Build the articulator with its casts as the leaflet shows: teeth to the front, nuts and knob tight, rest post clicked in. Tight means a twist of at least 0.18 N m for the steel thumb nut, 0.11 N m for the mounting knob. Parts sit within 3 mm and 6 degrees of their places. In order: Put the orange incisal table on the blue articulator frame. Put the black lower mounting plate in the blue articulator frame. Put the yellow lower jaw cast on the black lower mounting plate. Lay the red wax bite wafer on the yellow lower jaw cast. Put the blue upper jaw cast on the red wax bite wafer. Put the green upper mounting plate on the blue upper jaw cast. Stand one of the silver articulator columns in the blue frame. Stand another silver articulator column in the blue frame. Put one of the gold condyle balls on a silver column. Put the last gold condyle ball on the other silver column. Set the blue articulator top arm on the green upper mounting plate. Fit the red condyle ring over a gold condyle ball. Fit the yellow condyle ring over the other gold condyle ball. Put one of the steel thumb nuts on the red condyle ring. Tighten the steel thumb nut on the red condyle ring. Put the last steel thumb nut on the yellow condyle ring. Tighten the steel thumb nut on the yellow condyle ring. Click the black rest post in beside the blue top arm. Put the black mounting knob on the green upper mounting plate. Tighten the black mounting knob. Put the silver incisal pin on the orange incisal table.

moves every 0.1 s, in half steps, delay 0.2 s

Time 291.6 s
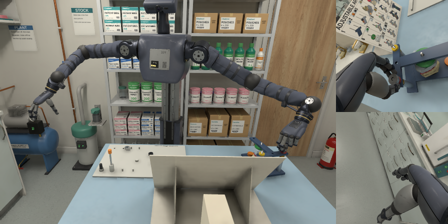C522 R327607504500600500430500428096t515488623i521606624m504606625r487607622l472604602e356530597 L629618444500600500586500552019t516470624i523436625m506436625r490457556l478459551e612561520

hold
hold
L497496499
Lt498483494i500506498
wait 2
L497496499500496500500t499487496i499504499m500507497
L497496499500490500500t500496499i500501500m500502499
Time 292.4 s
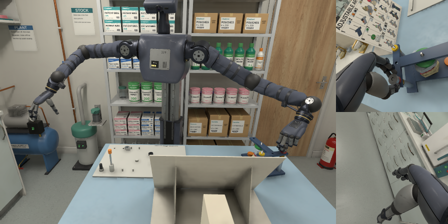C522 R327607504500600500430500428096t515488623i521606624m504606625r487607622l472604602e356530597 L629618444500600500585500552019t515470624i524436624m506436625r490457556l478459551e612561520

L497498499499482498500t501500500i500499500m500499500
L499498498499468498500t501501500i500497500m500498500
L500500500500436500500t501502500i500496500m500496500
L499500503501408502500t500503500i500495500m500495500
L499500503500396500500t500504500r500502504l500501503
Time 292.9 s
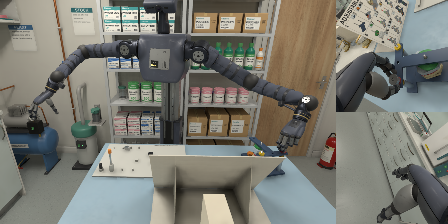C522 R327607504500600500430500428096t515488623i521606624m504606625r487607622l472604602e356530597 L628618444501600500577500564023t515473625i524435624m506434625r490457556l478459551e612563525

L499500503499398498500i500498501r500501504e462554565
L498500501500400500500r500502507l501502506
L499500498500398500500i500499501l501501503e452556522
L501502497499396498500r499500503
L499504498500392500500r500500502l500500502
